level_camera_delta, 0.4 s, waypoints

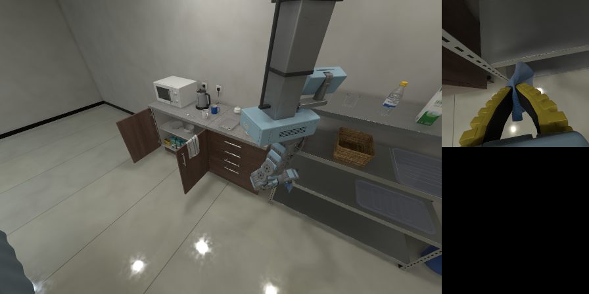R 644 1185 1000, 25 84 48, 88 0 -47, 1. Base. Camera 1816, 0 62 78, 100 0 0

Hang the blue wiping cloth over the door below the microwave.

R354500481497454501500 B500500500
